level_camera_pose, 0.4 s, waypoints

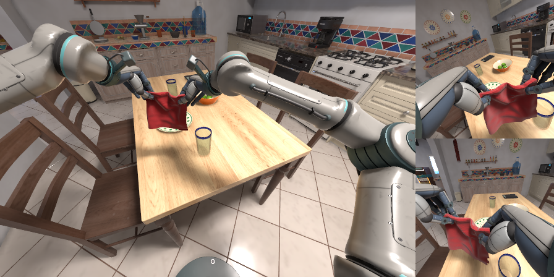R -92 233 433, -68 73 1, -9 -10 99, 0, tips 17 43 119, 21 58 122, 4 58 122, -12 53 120, -28 55 107. L -191 215 437, 32 92 24, 13 20 -97, 0, tips 15 -44 120, 22 -57 122, 4 -57 122, -13 -52 119, -28 -55 107. Camera 539, 0 69 73, 100 0 0
R477558358432573501491490599000t500500500i500500500m500500500r500500500l500500500 L452554359532592524513520403000t500500500i500500500m500500500r500500500l500500500

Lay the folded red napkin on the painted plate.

R475560356428570498488490599000t501513494i499488496m500496498 L450553358525595515507514401000t501491496i499508498m500502499
